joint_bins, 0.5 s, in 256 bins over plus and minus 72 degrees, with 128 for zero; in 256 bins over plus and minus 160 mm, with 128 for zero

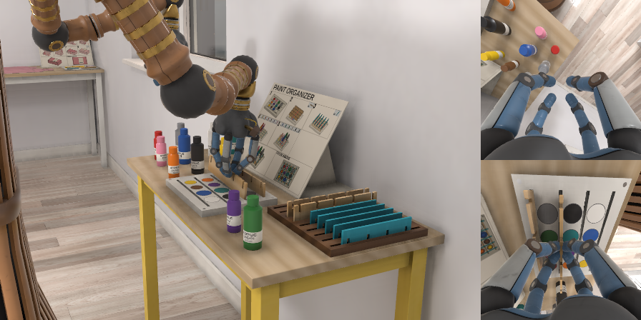R joints 10 30 -67 82 34 -95 -84, 542 106 892, -11 6 -99, -76 64 12, 7, tips 0 -13 178, 13 1 178, 2 13 178, -12 -1 178. L joints 91 46 -77 105 48 -116 -3, 486 596 1082, -11 -2 -99, -99 6 11, 37, tips 0 28 179, 28 0 179, 0 -28 179, -28 0 179. Torso joints 582. Base. Camera 20 -1302 1351, 35 90 -27, 93 -36 0

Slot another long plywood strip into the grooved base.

132 126 126 131 124 129 127 0 128 128 127 128 128 128 127 128 128 127 129 128 128 128 128 128 128 128 128 48 128 128 128 128 128 128 128 128 128 128 128 128 128 128 128 128
